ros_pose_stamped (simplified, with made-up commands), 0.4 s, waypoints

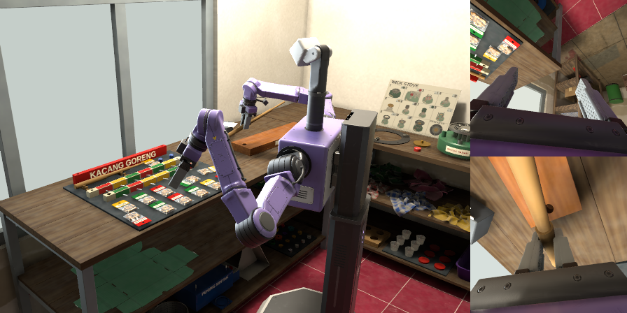R 523 -479 910, 20 -9 -98, -79 58 -21, 21. L 357 442 1033, 47 17 -87, -34 94 0, 94. Base. Camera -330 1546 1621, 38 -85 -37, -91 -41 1
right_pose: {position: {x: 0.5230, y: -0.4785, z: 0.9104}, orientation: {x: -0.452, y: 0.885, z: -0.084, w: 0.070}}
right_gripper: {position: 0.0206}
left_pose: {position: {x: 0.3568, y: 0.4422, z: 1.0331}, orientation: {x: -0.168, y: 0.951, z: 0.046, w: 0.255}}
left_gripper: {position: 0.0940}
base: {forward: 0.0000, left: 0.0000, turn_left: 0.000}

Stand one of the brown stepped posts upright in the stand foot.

right_pose: {position: {x: 0.5258, y: -0.4757, z: 0.9097}, orientation: {x: -0.452, y: 0.885, z: -0.085, w: 0.068}}
right_gripper: {position: 0.0000}
left_pose: {position: {x: 0.3561, y: 0.4442, z: 1.0319}, orientation: {x: -0.168, y: 0.951, z: 0.045, w: 0.255}}
base: {forward: -0.0040, left: 0.0000, turn_left: -0.015}
